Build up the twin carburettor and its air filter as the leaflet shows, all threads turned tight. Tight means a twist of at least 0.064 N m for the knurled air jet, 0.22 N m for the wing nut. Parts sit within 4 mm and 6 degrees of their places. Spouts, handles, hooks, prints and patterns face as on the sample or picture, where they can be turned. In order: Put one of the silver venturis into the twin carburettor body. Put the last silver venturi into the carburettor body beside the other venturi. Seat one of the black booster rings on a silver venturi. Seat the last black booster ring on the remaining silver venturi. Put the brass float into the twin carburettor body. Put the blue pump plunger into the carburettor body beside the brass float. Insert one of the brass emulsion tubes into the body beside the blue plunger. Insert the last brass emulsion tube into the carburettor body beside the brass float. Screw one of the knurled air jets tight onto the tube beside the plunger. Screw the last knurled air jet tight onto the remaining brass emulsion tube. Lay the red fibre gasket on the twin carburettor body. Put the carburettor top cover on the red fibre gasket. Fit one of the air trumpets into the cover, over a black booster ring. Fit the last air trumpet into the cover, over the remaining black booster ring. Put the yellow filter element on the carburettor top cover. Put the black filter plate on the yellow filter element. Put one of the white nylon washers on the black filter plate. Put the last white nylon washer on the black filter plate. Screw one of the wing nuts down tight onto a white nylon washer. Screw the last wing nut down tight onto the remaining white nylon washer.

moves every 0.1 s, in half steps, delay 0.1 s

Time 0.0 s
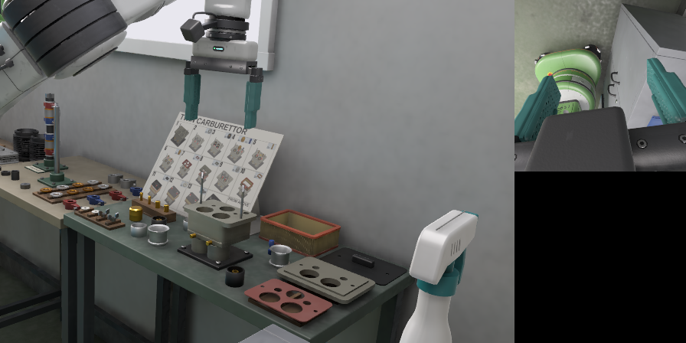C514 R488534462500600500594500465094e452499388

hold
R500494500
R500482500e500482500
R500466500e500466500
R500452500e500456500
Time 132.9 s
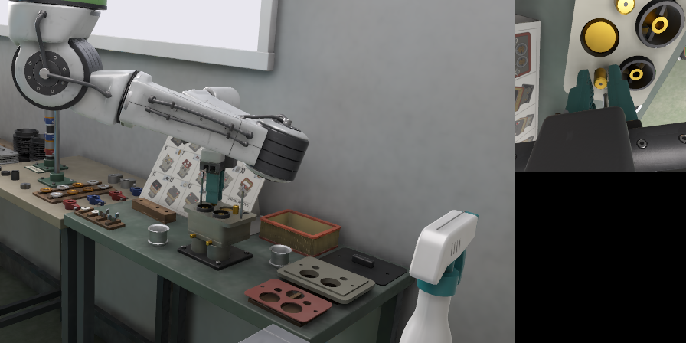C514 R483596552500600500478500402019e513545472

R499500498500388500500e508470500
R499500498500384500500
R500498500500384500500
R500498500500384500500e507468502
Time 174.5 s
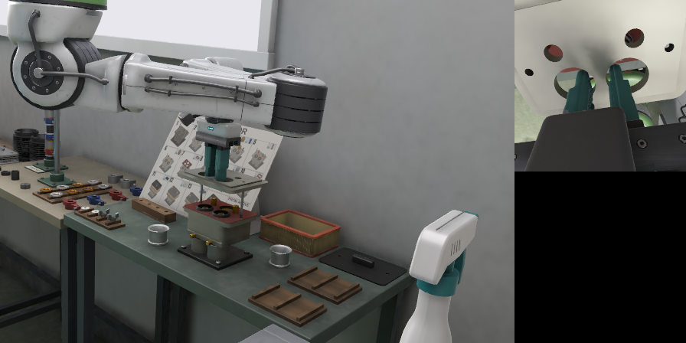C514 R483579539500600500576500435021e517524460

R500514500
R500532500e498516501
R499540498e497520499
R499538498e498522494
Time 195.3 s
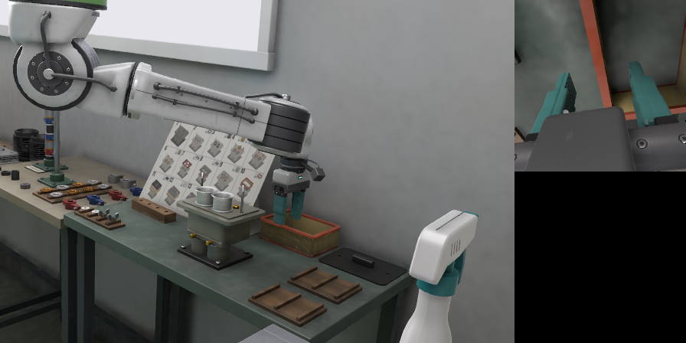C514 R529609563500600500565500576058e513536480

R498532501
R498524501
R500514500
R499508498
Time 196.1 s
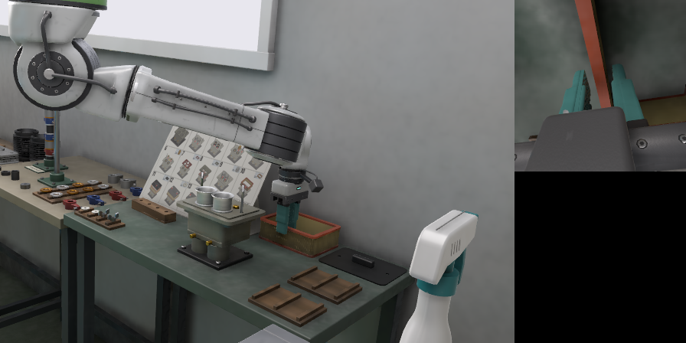C514 R529615563500600500565500576026e512540480

hold
hold
R500498500
Re502490499
hold
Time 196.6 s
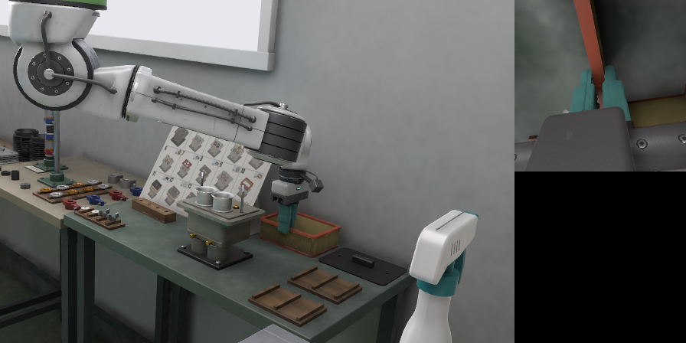C514 R529616563500600500565500576011e512540480

R500494500
R501470496
R500438492
R495414477
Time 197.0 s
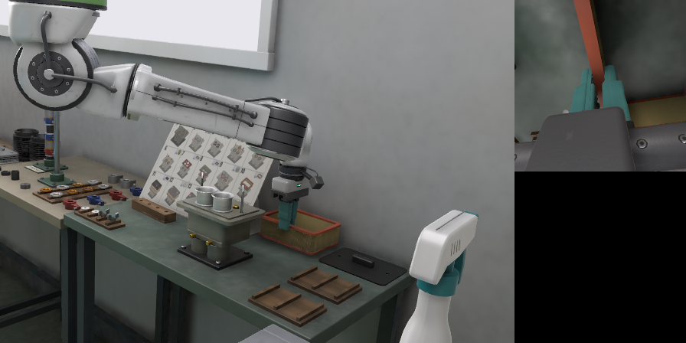C514 R529609562500600500565500576011e513536479

R486402462e517448448
R479396452e517442447
R469396453e513442448
R462400458e509442455
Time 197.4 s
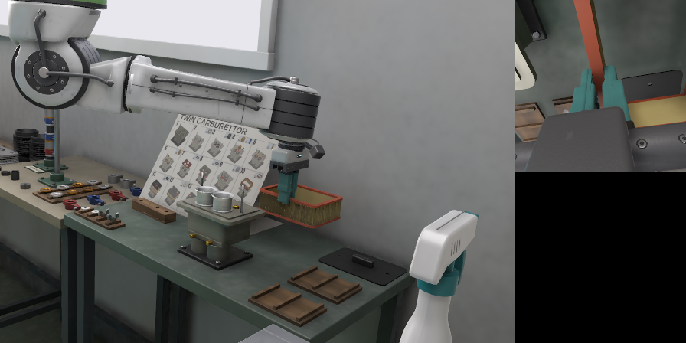C514 R526591555500600500565500576011e516528471

R456400461
R449402464
R440408462
R425426461e498452467
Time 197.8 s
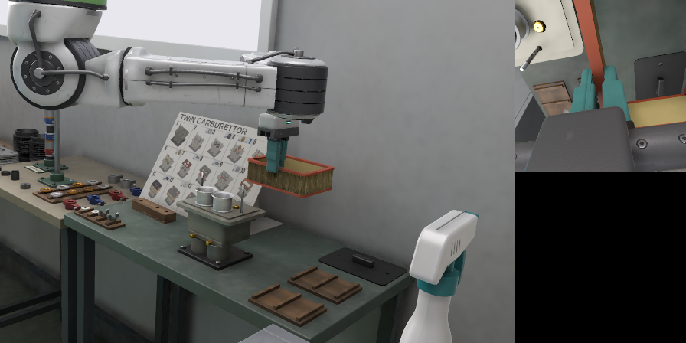C514 R516571547501600500565500576011e517517462

R409444457
R399464458
R393480460
R392496465e499490496
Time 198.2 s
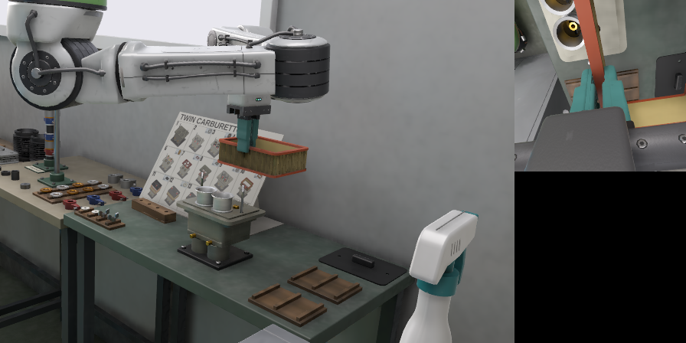C514 R494560537501600500565500576011e517508455

R398508469e499492504
R424526480e501508510
R457538489e502520508
R482530495
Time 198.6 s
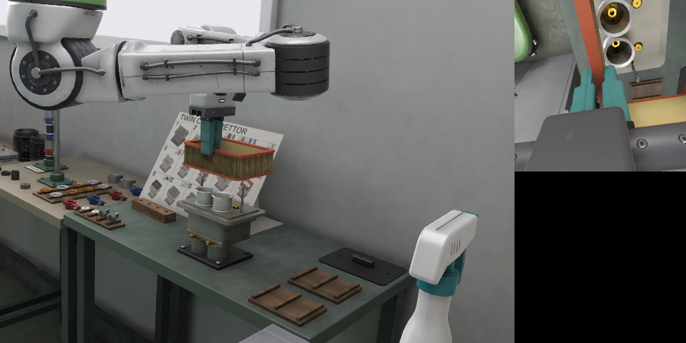C514 R478565532500600500565500576011e517509456

R494512500
R498502501
hold
hold
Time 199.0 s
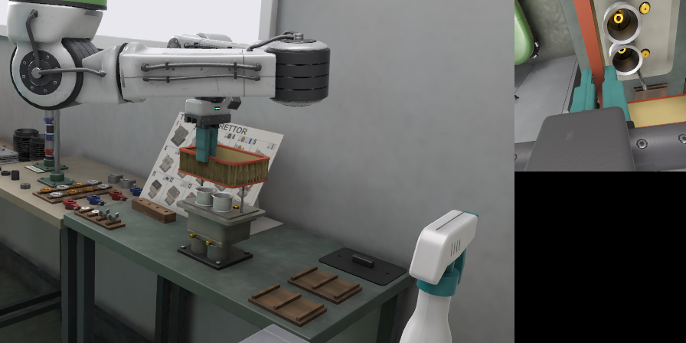C514 R478567532500600500565500576011e517510456

hold
R500522500
R502544499
R500556500
R500556500
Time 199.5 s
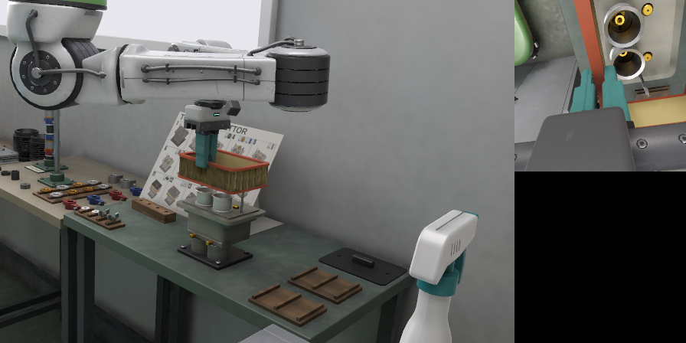C514 R478571532500600499565501576011e517514456

R500552500
R500542500
R500524500
R500510500
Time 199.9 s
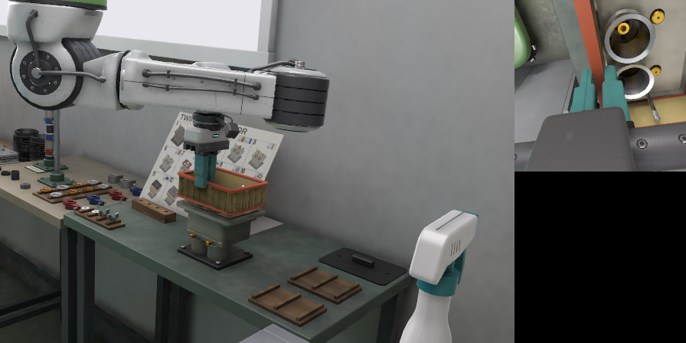C514 R478582532500600500565500576011e517522456

R500502500
hold
hold
R499500498
R499502498
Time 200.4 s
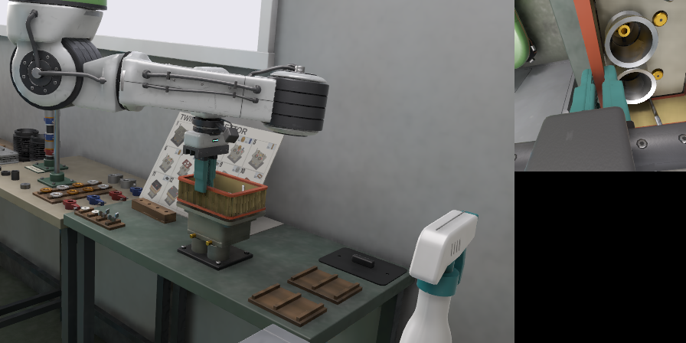C514 R478584532500600500565500576011e517523456

R500504500
R498506501
R498506501
hold
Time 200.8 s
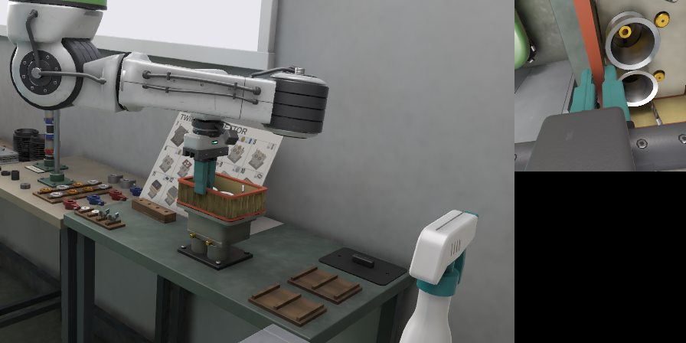C514 R478585532500600500565500576011e517523456

hold
hold
R500500500500500500510
R500500500500500500508
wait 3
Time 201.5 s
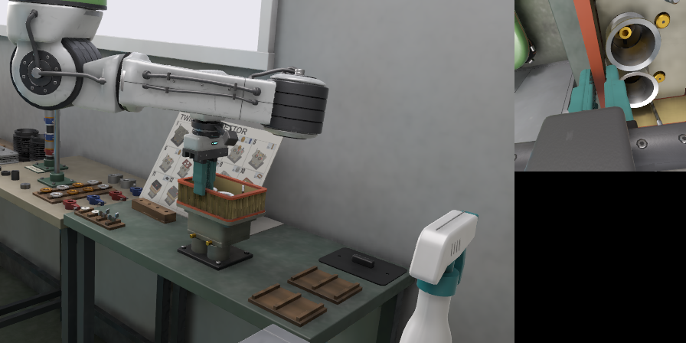C514 R478586532500600500565500576018e517524456

hold
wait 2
R502472499500500500540e501476497
R510444499500500500540e502456493
R534430502500504500540
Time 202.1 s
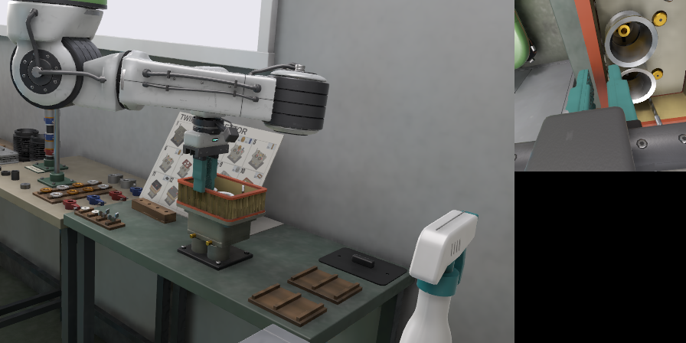C514 R478582532500600500565500576019e517522456

R563436505501512502540
R587452510503526503540
R598474511503540503540
R604490511506552505500
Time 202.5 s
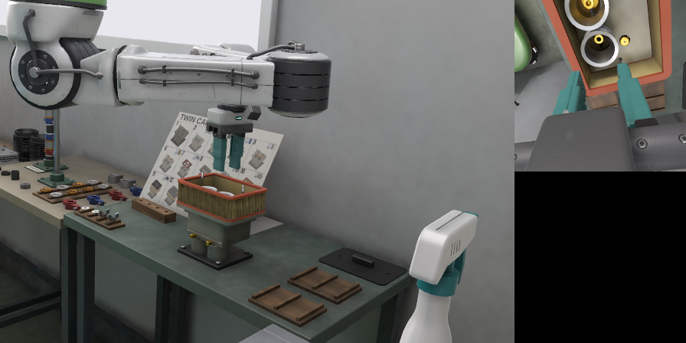C514 R492570534499600501574500567041e517514451

R607496513508560504500e497500478
R609504512507566502500
R607510513509570501500
R605524513509570501500
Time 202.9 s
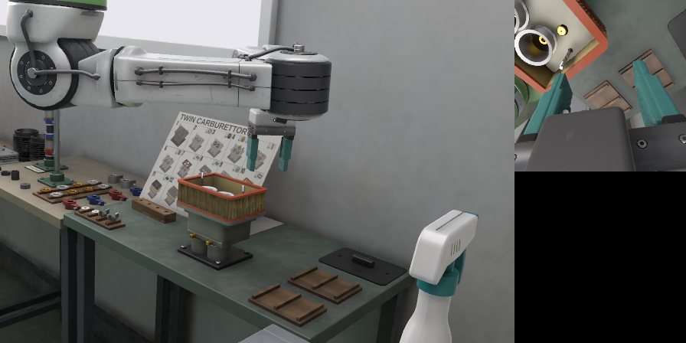C514 R515570536498600507596500528067e517515447

R602536512508568500500
R596550512508564498500e500534508
R592560511508558498500e500536513
R587566510507554496500e500540519
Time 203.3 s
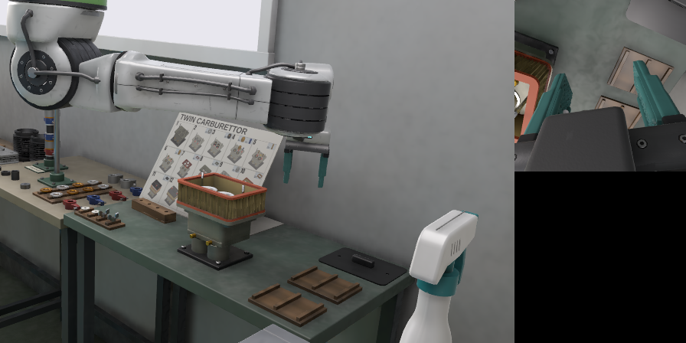C514 R536578539502599513598501480067e517521447

R587568510507550496500e498542521
R587568510505546496500e499538530
R587566508505540496500
R585564511505532494500
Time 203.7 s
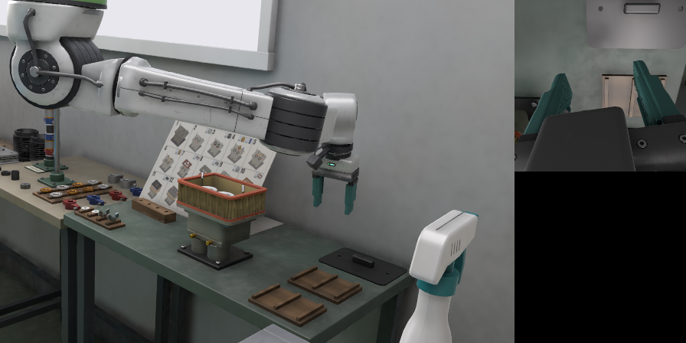C514 R555593541508599515585501447067e516529452

R583566510503522495500
R574572510501512497500
R561574508
R537568505
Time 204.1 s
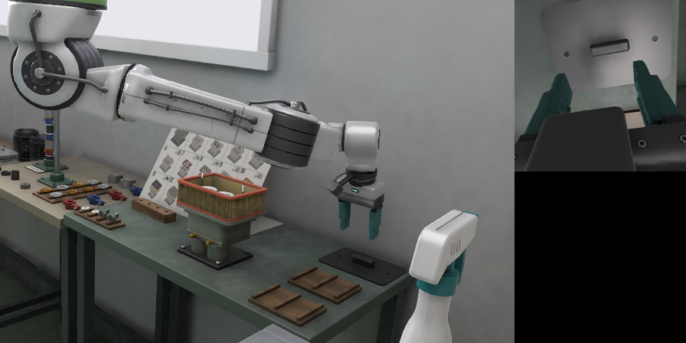C514 R572607542512598515576501435067e515537462

R516556503499500498500e493520530
R503534503e496510514
R499514504
hold
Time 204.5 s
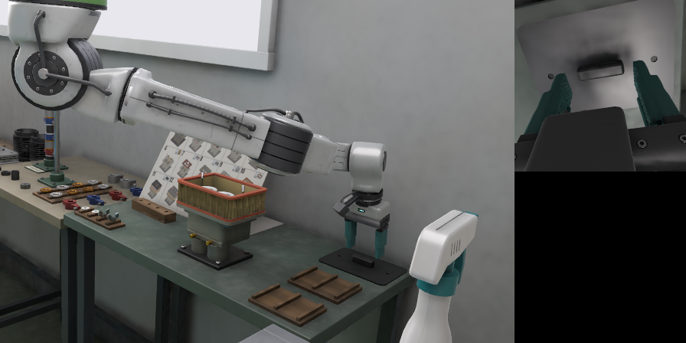C514 R575617543513598515576500435067e514542470

hold
hold
R499514498
R499528498
R497532499
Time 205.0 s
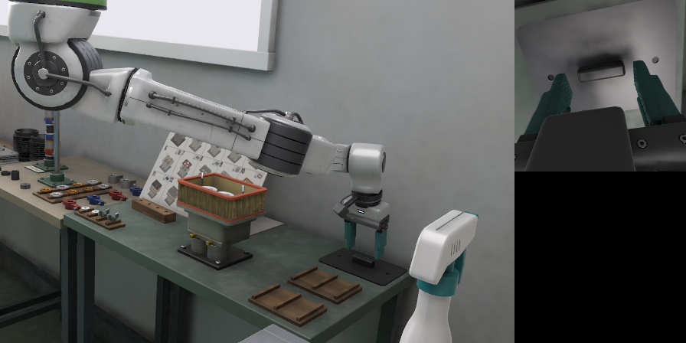C514 R575619543513598515576500435067e513544470

R498524501
R500516500
R500508500
hold
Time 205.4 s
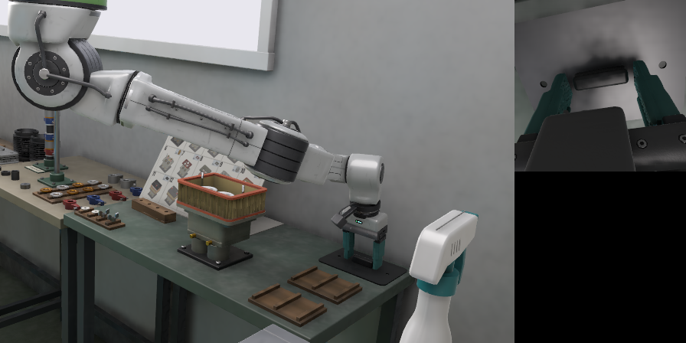C514 R575624543513598515576500435067e512546471

hold
hold
R500498500500500500480
hold
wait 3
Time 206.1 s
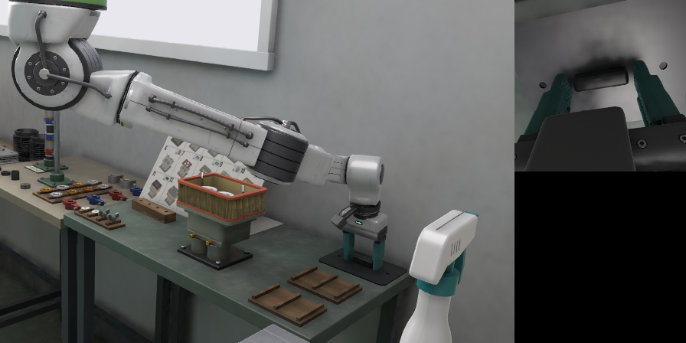C514 R575624543513598515576500435063e512546471

hold
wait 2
R498484501
R494456500
R481426500e513464462
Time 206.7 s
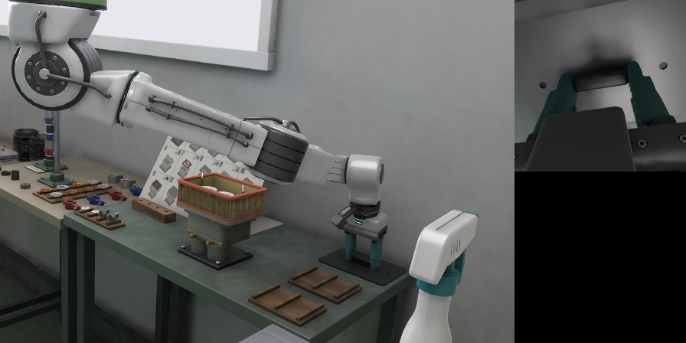C514 R575623543513598515576500435056e512546471

R460410500e515456449
R446404500e515452447
R437406499e511456448
R433406500e507458456
